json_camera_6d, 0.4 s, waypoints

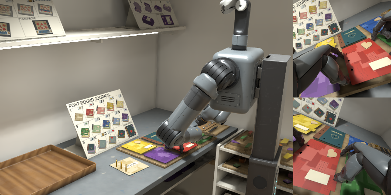R 231 241 2049, -20 98 7, -69 -20 69, 46, tips 16 4 124, 27 89 125, 6 44 75, -13 40 67. L 146 277 1913, 12 88 46, 84 15 -52, 46, tips 16 -4 123, 27 -89 125, 6 -44 74, -13 -40 65. Base. Camera 806, 3 -96 -27
{"right": {"position": [0.231, 0.241, 2.049], "rotation": [-0.692, -0.092, -0.716, -0.693, -0.196, 0.694], "gripper": 0.046, "thumb": [0.016, 0.004, 0.124], "index": [0.027, 0.089, 0.125], "middle": [0.006, 0.044, 0.075], "ring": [-0.013, 0.040, 0.067]}, "left": {"position": [0.146, 0.277, 1.913], "rotation": [0.526, -0.447, 0.724, 0.842, 0.154, -0.517], "gripper": 0.046, "thumb": [0.016, -0.004, 0.123], "index": [0.027, -0.089, 0.125], "middle": [0.006, -0.044, 0.074], "ring": [-0.013, -0.040, 0.065]}, "base": [0.000, 0.000, 0.000]}

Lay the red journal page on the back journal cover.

{"right": {"position": [0.220, 0.218, 2.032], "rotation": [-0.682, -0.090, -0.725, -0.701, -0.200, 0.684], "gripper": 0.044, "thumb": [0.021, 0.005, 0.124], "index": [0.027, 0.089, 0.125], "middle": [0.006, 0.044, 0.075], "ring": [-0.013, 0.040, 0.067]}, "left": {"position": [0.139, 0.250, 1.899], "rotation": [0.531, -0.448, 0.719, 0.838, 0.152, -0.524], "gripper": 0.046, "thumb": [0.017, -0.004, 0.124], "index": [0.028, -0.088, 0.125], "middle": [0.006, -0.044, 0.073], "ring": [-0.013, -0.040, 0.065]}, "base": [0.000, 0.000, 0.000]}
